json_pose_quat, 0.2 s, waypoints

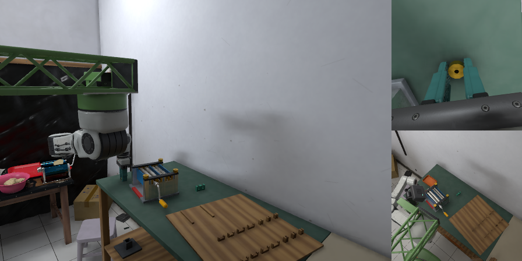R 633 433 16, 0 -1 -100, 24 97 -1, 24. Base. Camera -2 -701 569, 72 67 -21, 69 -73 4
{"arm": {"position": [0.633, 0.433, 0.016], "rotation": [0.001, -0.122, -0.993, 0.003], "gripper": 0.024}, "base": [0.000, 0.000, 0.000]}

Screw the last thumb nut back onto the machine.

{"arm": {"position": [0.634, 0.432, 0.034], "rotation": [-0.003, -0.113, -0.994, 0.001], "gripper": 0.000}}
